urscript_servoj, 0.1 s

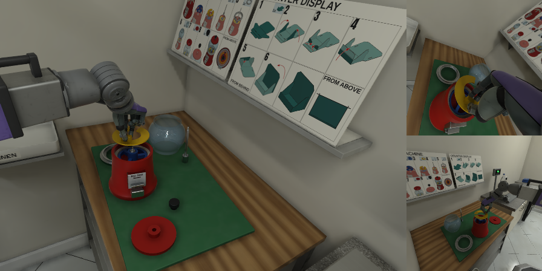R joints 16 93 62 25 -65 -45, 666 -91 233, 0 0 -100, 91 41 0, 7, tips 13 38 122, 23 60 122, 5 60 122, -8 29 65, -17 31 57. Torso joints 706. Base. Camera 203 -587 646, 76 40 -51, 52 -84 12
servoj([0.2799, 1.6225, 0.062, 0.4380, -1.1412, -0.7910])
rq_move(237)
set_thumb([0.013, 0.038, 0.122])
set_index([0.023, 0.060, 0.122])
set_middle([0.005, 0.060, 0.122])
set_ring([-0.008, 0.029, 0.065])
set_little([-0.017, 0.031, 0.057])
set_torso([0.706])
set_base([0.000, 0.000, 0.0000])

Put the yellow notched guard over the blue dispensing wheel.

servoj([0.2894, 1.6152, 0.068, 0.4664, -1.1621, -0.8550])
rq_move(255)
set_thumb([0.014, 0.056, 0.114])
set_index([0.022, 0.050, 0.119])
set_middle([0.005, 0.048, 0.117])
set_ring([-0.008, 0.029, 0.063])
set_little([-0.016, 0.031, 0.058])
set_base([0.000, 0.000, 0.0002])
